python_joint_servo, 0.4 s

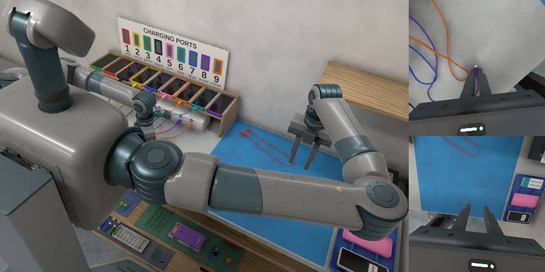R joints 97 77 -92 111 93 -93 35, 499 -489 1097, 0 0 -100, -1 -100 0, 40. L joints 64 31 -92 117 63 -87 45, 461 94 863, 0 0 -100, -68 -73 0, 11. Torso joints 809. Base. Camera -280 -501 1839, 66 31 -68, 47 -88 6
right.servo_j([1.684, 1.339, -1.610, 1.936, 1.616, -1.629, 0.603])
right.gripper.move(0.040)
left.servo_j([1.121, 0.534, -1.607, 2.050, 1.100, -1.520, 0.790])
left.gripper.move(0.011)
torso.move(0.809)
base.move(0.000, 0.000, 0.000)

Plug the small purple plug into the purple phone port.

right.servo_j([1.686, 1.341, -1.609, 1.936, 1.618, -1.631, 0.602])
left.servo_j([1.176, 0.391, -1.544, 2.002, 1.184, -1.610, 1.032])
left.gripper.move(0.005)
torso.move(0.808)
